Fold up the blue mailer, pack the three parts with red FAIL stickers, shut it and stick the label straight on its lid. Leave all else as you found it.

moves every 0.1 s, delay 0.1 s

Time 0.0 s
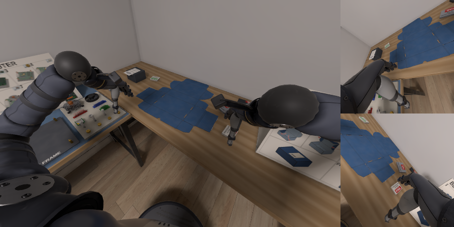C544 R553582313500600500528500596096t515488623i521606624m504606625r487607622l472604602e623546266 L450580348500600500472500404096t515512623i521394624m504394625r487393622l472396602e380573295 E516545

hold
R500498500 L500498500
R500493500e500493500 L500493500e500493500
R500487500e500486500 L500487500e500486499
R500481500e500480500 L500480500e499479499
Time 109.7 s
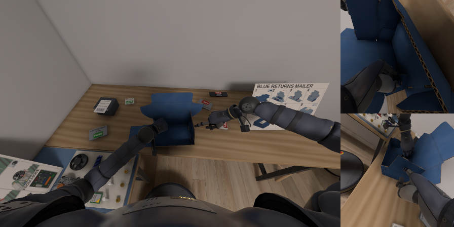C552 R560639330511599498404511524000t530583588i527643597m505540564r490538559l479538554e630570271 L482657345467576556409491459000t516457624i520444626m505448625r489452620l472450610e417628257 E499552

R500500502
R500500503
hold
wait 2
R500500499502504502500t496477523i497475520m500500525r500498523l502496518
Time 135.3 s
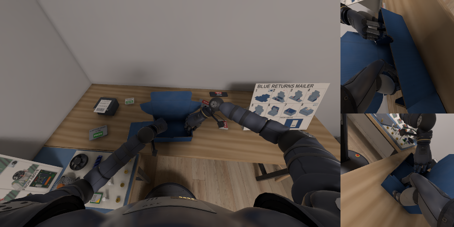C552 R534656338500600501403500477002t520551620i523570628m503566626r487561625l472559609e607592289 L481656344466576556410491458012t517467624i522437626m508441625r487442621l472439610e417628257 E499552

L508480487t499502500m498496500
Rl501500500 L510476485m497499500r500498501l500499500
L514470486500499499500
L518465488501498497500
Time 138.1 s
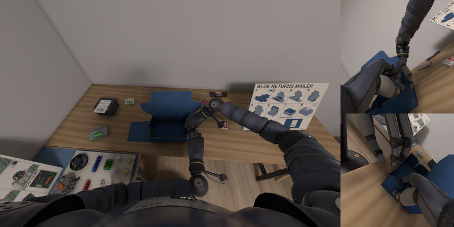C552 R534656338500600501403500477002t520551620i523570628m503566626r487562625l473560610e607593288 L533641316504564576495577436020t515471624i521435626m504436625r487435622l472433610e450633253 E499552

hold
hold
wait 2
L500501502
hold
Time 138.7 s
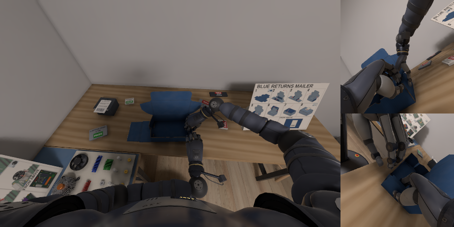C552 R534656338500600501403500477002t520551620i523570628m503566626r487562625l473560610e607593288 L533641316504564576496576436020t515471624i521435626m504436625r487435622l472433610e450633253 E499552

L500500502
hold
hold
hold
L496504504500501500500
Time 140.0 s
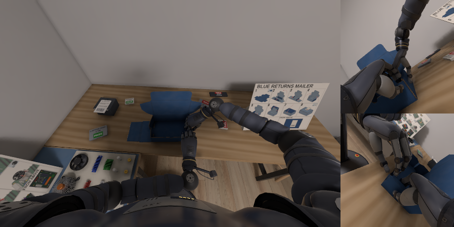C552 R534656338500600501403500477002t520551620i523570628m503566626r487562625l473560610e607593288 L529646322507564576493577436020t515471624i521435626m504436625r487435622l472433610e443632257 E499552

L500501508
L500502507
L500504506t500497501
L499507505
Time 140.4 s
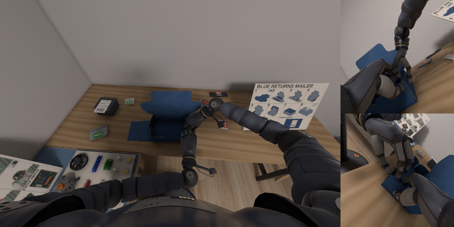C552 R534656338500600501403500477002t520551620i523570628m503566626r487562625l473560610e607593289 L529647324507565576493576436022t515473624i521435626m504436625r487435622l472433610e444632257 E499552

L499508504
L499508504500500500500t500497500
R500505498499500499500 L499509504
Li499502499
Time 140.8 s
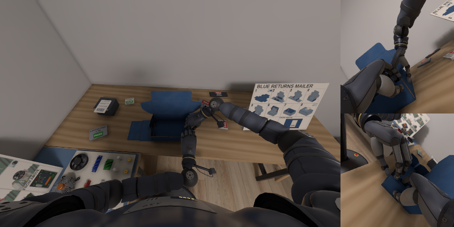C552 R534656339500600501403500477002t519551620i523570628m503566626r487562625l473560610e607593289 L529649324508565576494576436021t515470625i521433626m504436625r487435622l472433610e444632257 E499552

hold
Lt501499499i499505499
hold
L498505505i500506499
R500505496 L497504506i500507499
R500505495 L496503507
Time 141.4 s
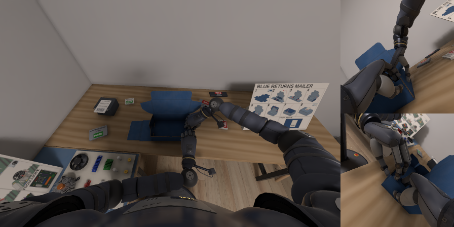C552 R534656339499600502403500477002t519551620i523570629m503566626r487562625l473560610e607593289 L529649324508564576494577436021t514471624i521433626m504436625r487435622l472433610e444632257 E499552

R500505494 L495503508i500507499
R500505494 L495503508t501497500
R500505494 L495503507t500497500i499504499r500502500l500503500
L495504507t499493498m500502499r500506500l500506500
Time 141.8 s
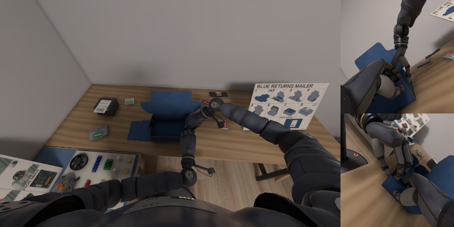C552 R534656338499600502402500478002t518551620i522570629m503566626r486562625l473560610e607593288 L529648325509565576493576436023t516474625i522436625m504436625r487436622l472433610e443632257 E499552

R500507495 L496506507t499491498
R500509495 L496508506
R500511495 L497509505
R500513495 L497510505t498494499
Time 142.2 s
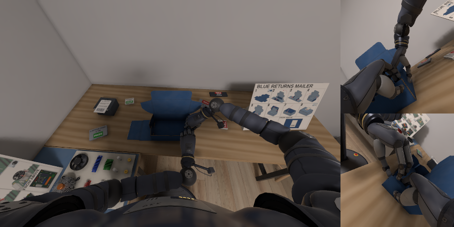C552 R534657338499600502402500478002t518551620i522570629m503566626r486562625l473560610e607593288 L528649325509564576494577436020t517471624i521435625m504438624r487441622l472439610e443632258 E499552

R500514495 L497510505i500505499
R500516496 L497511505t498497499
hold
Lt497498499
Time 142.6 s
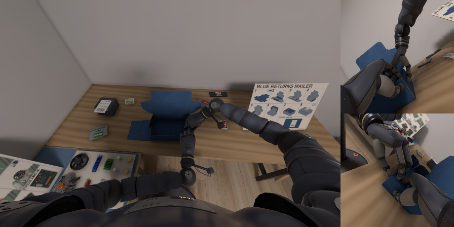C551 R534657339499600502403499478002t518551620i522571629m503567626r486562625l473560610e607593289 L528649326509563577494577437018t516468623i521432625m504438624r487441622l472439610e443632258 E499552

hold
Lt498499500
hold
hold
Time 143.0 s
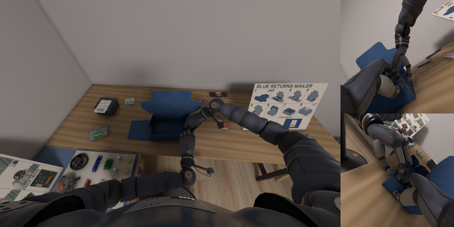C551 R534657339498600502403499478002t518552620i522571629m503567626r486562625l473561610e607593289 L528649326509563577494578437018t516468623i521432625m504438624r487441622l472439610e443632258 E499552

R497512497t498514492i500494499m501496499r501494498 L498509505
R495509498t500499500i500499500m500499500r500499500
R493506500t500499500i500502500m500502500r500502500l500502500 L498509504
R492503502t500499500i500503500m500503500r500504500l500504500 L497509503
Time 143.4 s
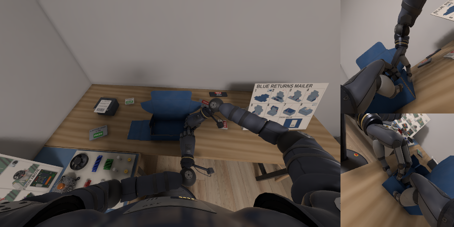C552 R533658338500600501403500477007t518547621i522571629m503567626r486562625l473561610e606594289 L528649325508563577494577437018t515468623i521432626m504438624r487441622l472439610e443632258 E499552

R492496505t500499499i500505499m500505500r500505500l500505500
R493492504t499490501i499506499m500507500r501508498l501508500 L498508501
R495484505500502500500t497475502i499508497m500514499r501511498l500513500 L499507500
R498476507500504500500t497470501i499504498m501510499r501509498l500513499
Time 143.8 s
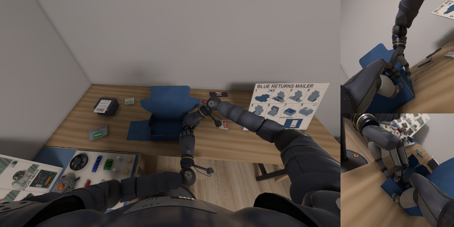C552 R531654340500600501402501478026t517536623i522578627m503575626r487571624l473570610e605592290 L528650325508563577494577437019t514467623i521429626m504438624r487441622l472439610e443632257 E499552

R501473508500506500500t498477501i499500498m501504499r500507498e507486504
R503473507500506500500t499492501m501497500 Le499499503
R508477505499508500500i500498500m500496500r500501499
R512482504499510500500t500503501m500497500
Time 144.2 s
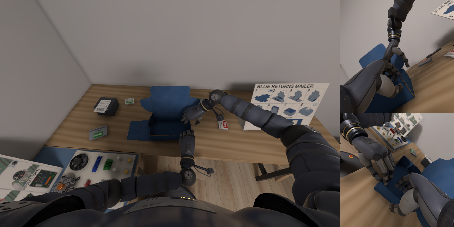C552 R533643342501600500401501488047t515516624i521578625m504578625r487577622l473579609e609587291 L528650325508564577494577437019t514468623i521429626m504438624r487441622l472439610e443632258 E499552

R515490502500511500500i500499500 Lt500501500
R515497501500510500500
R509501500500506500500
Lt501497499
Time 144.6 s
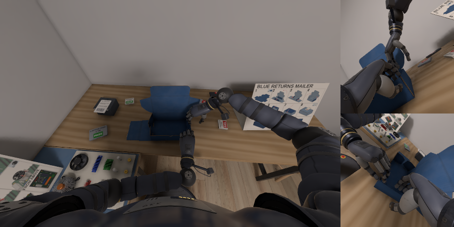C552 R538640342501600500400501501044t515518625i521577625m504577625r487577622l473579609e614585287 L528650325508564577494577437020t514468623i521429626m504438624r487441622l472439610e443632258 E499552

R500501501
hold
Lt501499500
hold
R501501500 Lt500499500
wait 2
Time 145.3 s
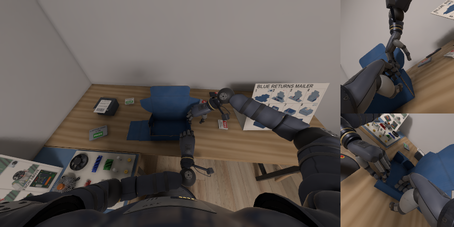C552 R538640342501600501400501501044t515518625i521577625m504577625r487577622l473579609e614585287 L528650325508564577494577437018t515467623i521429626m504438624r487441622l472439610e443632258 E499552

hold
R497506503500499500500
R495511506500498500500
R496513505
R498511502
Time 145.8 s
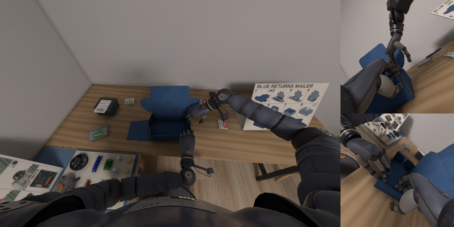C552 R537643344501600501400501500044t515518625i521577625m504577625r487577622l473579609e612587288 L528650325508564577494577437018t515467623i521429626m504438624r487441622l472439610e443632258 E499552

R500509500
R501510500
R501512500
R502514500 Lt501499500
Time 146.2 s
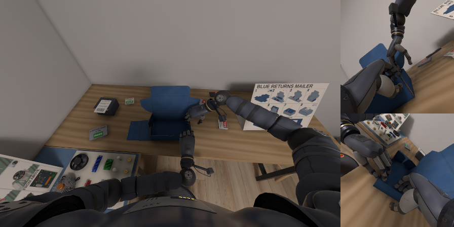C552 R536645344499600502400499500043t515518625i521577625m504574623r487577622l473579609e612588288 L528650325508564577494577437018t515467623i521429626m504438624r487441622l472439610e443632258 E499552

R503516500m500504504
R504517500
R504516500498500498500
R505516500
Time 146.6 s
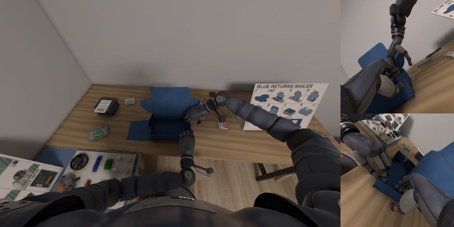C552 R536646345498600502400498499042t515517625i521577625m505572622r487577622l473579609e611589288 L528650326508564577494577437017t516466623i521429626m504438624r487441622l472439610e443632259 E499552

Rm499507506
Rm499508507 Lt500501500
Rm499509507
Rm499510507 Li500510498
R504514500t500505500i500496500m499504506r500496500l500495500 L500504501t499504502i500507499m500498501r500494500l501494500
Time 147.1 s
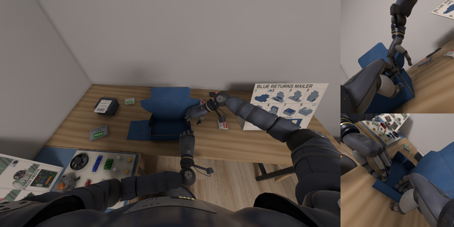C551 R536645345497600502400497499042t515518625i521577625m504572623r487577622l473579609e611589288 L528650326508564577494577437018t516467623i521429626m504438624r487441622l472439610e443632259 E499552

R502505500498498496500i500495500m499500504r500495500 L500496501i500509499
R501499500t500505500i500495500m500499503r500495500l500494500 L501491501i499510498
Rt500505500i500495500m500496501r500495500l500495500 L501493501t500501500i499509498
Rt500505500i500495500m500495500r500495500l500495500 Li500502499
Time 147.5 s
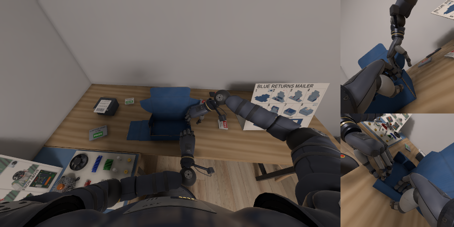C552 R535644343499600501400499497033t515523625i521571625m504571625r487571622l473572609e611588288 L528648325508565576493576436018t515470625i521438625m504436625r487435622l473433610e442632257 E499552

R501502499t500505500i500495500m500495500r500495500l500495500 Li500498501
Rt500505500i500495500m500495500r500495500l500495500 Li500497501
Rt500505500i500495500m500495500r500495500l500495500
R500500501500500500500t500505500i500495500m500495500r500495500l500495500 Li500499500
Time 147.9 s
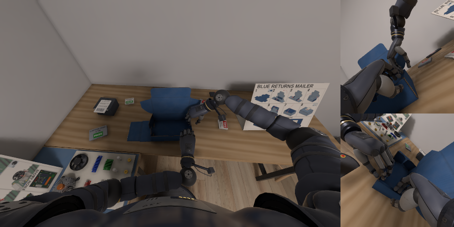C552 R535644343500600500400500497021t515529625i521565625m504566625r487565622l472566609e611588288 L528648325507565576493576436019t515470624i521437625m504436625r487435622l473433610e442632257 E499552

Rt500505500i500495500m500496500r500495500l500495500 L500500500
Rt500505500i500494500m500495500r500495500l500495500
Rt500505500i500494500m500495500r500495500l500495500
Rt500505500i500500499r500495500l500495500
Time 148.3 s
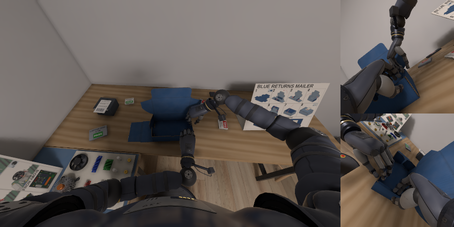C552 R535644344500600501400500498009t515535625i521559626m504560625r487559622l472560609e611588288 L528648325507565576493576436019t515470624i521436625m504436625r487435622l473433610e442632257 E499552

Rt500506499m500496500r500495500l500495500
Rt500506500i500503500m500495501r500495500l500495500 L500500500
R500498499m500495500r500495500 L500498500
R497497498499498500500t500503500m500495500 L499492498
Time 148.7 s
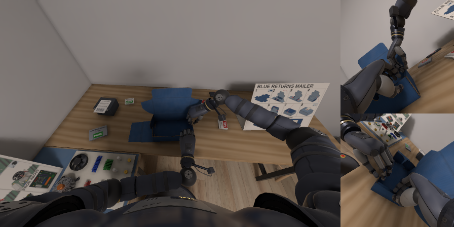C552 R535644343500600501400500497002t515541625i521561626m504554626r487553622l472554609e611587288 L528647324507565576493576436019t515470624i521436625m504436625r487435622l473433610e442632257 E499552

R488499499499492500500t500506498i500496499m500498499r500499500 L498480492500501500500
R481506500500489500500t502519492i500489497m500496498 L491472489499503501500
R486520500500492500500t504531483i499482493m501493495 L476476498495507504500
R495529500t504533480i499482492m501491495 L463483508491511507500e450490513
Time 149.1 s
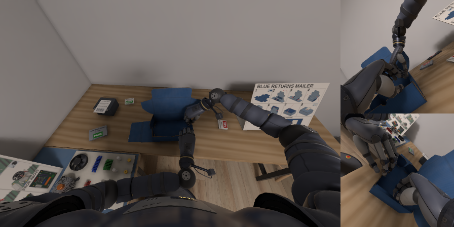C552 R530647343500600500401500486000t516550622i521558625m504551624r487552622l472553609e605590292 L523638322509567573488574434019t515470624i521436625m504436625r487435622l473433610e435632257 E499552

R500529500t503523488i499486494m500494497r500499500 L457488514490513508500e442483519
R500522500t502512493i499490496m500497498 L457492514491514508500e441477519
R501512499t500503498i499495499m500499500 L458497514491514508500e442471518
Rt499494501i499499500m500501501 L458500514490513507500e444464517
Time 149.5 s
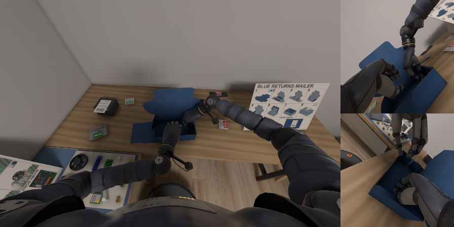C552 R530656343500600500401500486000t516551621i522559625m504551624r487551622l472553609e603593291 L505635327514578561466561429019t515470624i521436625m504436625r487435622l473433610e411622265 E499552

R500500500t499494501i499500500 L458504514490513507500e446459516
Rt499495501 L458506514490513508500
L458506515489513509500
Ri500499500m500502501 L459505515489514508500
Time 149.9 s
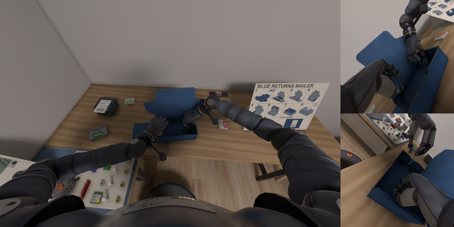C552 R530656343500600500401500486000t516547621i521559625m504550624r487551622l472553609e603593291 L487637333514588545446545429019t515470624i521436625m504436625r487435622l473433610e389603271 E499552

L459506514489514508500
R500501500 L458507514490513508500
R500503500m500501500 L458507514490513508500
R500506500 L460507514489513507500e484449511
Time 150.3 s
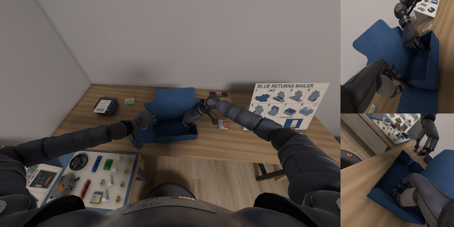C552 R530657343500600500401500486000t516547622i521559626m504552625r487551622l472553609e603594291 L467640339510596527426526438019t515470624i521436625m504436625r487435622l473433610e377582274 E499552

R501507500t499499501 L463505513490511506500e491451514
R501507500i500499500 L467505512491510506500e497455516
L470507511492510506500e502461517
R502505500t499499500i500498499 L471508512493509506500e503476512
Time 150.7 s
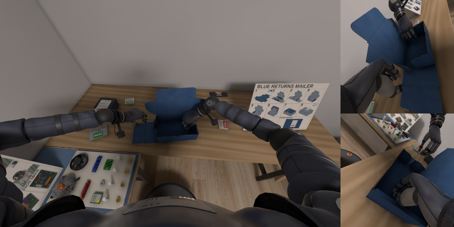C552 R530659343500600500401500486000t515547622i521559626m504552625r487551622l472553609e602595291 L453644344505599515415512448019t515470624i521436625m504436625r487435622l473433610e375564280 E499552

L472509511493509506500e503495506
Rt498499500 L470513510492510507500e502509501
R499499499 L464518512491512507500e506512506
L465520511491512506500
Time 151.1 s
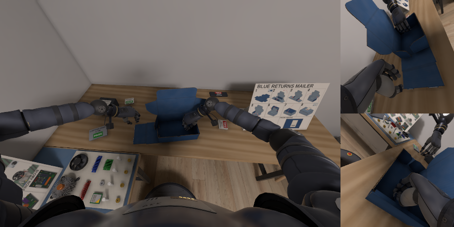C552 R530659343500600500401500486000t515547622i521558625m504552625r487551622l472553609e602595291 L440649348497600504409499459019t515470624i521436625m504436625r487435622l473433610e376565282 E499552

L472516510493511505500
L482510506495507504500
hold
L498501500
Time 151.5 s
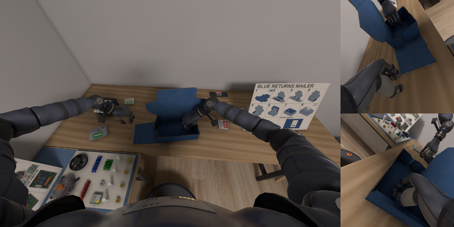C552 R530659343500600500401500486000t515547622i521558625m504552625r487551622l472553609e602595291 L432653351492600497405492469019t515470624i521436625m504436625r487435622l473433610e379567285 E499552

hold
L500500500
hold
hold
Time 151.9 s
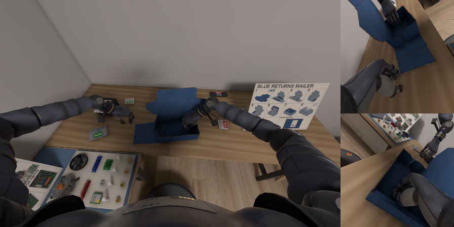C552 R530659343500600500401500486000t515547622i521558625m504552625r487551622l472553609e602595291 L432653351492600497405492469019t515470624i521436625m504436625r487435622l473433610e379567285 E499552

R500499499
hold
L500500499
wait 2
Lt509493501i500490500m500508500r500508500l500509500
Lt514473492i500487501m501515493r501515494l502514497
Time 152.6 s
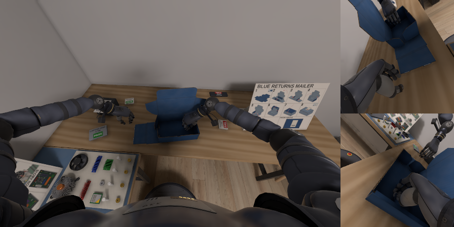C552 R530659343500600500401500486000t515547622i521558625m504552625r487551622l472553609e602595291 L432653351492600497405492469019t515470624i521436625m504436625r487435622l473433610e379567285 E499552

Lt513464482i499483502m501515493r501515494l503514497
Lt507465479i500483501m501514492r502514493l505513495
Lt503470473i501483499m500513490r502513491l505512494
Lt501480478i503483498m500513490r502513491l505511494
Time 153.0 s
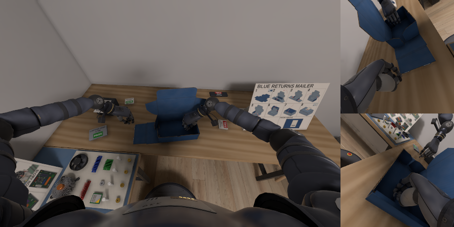C552 R530659343500600500401500486000t515547622i521558625m504552625r487551622l472553609e603595291 L432653351492600497405492469000t529433607i520415627m505454618r489454615l477451606e379567285 E499552

Lt501488485i502483497m500512489r502512490l504511493
Lt500496494i502483496m500511488r502511489l505510492
Lt500499499i501484494m501509488r501510489l505509491
Lt500500501i501485494m500506490r501509488l504507492
